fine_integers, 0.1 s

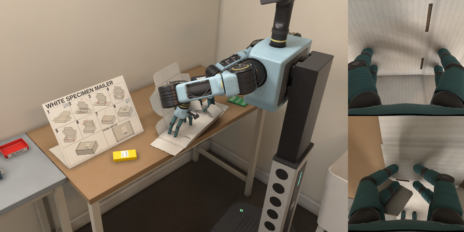R 448 -97 29, 21 6 -98, -98 -6 -21, 25, tips 19 -21 131, 19 21 131, -19 21 131, -19 -21 131. L 432 129 17, 13 0 -99, -1 100 0, 112, tips 19 65 131, 19 -66 131, -19 -66 131, -19 66 131. Base. Camera -429 1284 991, 52 -67 -53, -78 -62 1
44787,-9671,2943,-21534,20188,-1637,2516,1859,-2064,13142,1857,2071,13115,-1857,2125,13111,-1857,-2109,13090,43179,12882,1676,-194,30101,34,11170,1890,6509,13086,1857,-6647,13096,-1857,-6601,13108,-1857,6611,13104,0,0,0

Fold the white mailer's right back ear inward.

45748,-5550,2714,-21168,19871,-3116,2510,1859,-2082,13146,1857,2064,13120,-1857,2134,13105,-1857,-1956,13056,43054,12948,856,-178,30046,-13,10055,1973,5231,13441,1857,-4993,13582,-1857,-6608,13104,-1857,6614,13101,6,19,0
